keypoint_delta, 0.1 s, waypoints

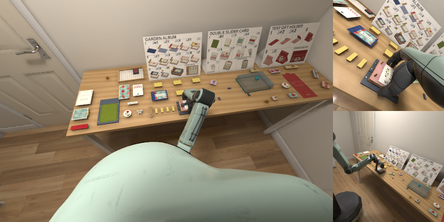R 137 681 486, 0 100 2, -16 -2 99, 88, tips 19 2 149, 31 109 150, 8 110 150, -13 49 80. Base. Head -19 58. Camera 720, 0 84 54, 100 0 0

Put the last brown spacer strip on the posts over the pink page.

R496476499499500504501501496t499500500i500500500m500500500r500500500
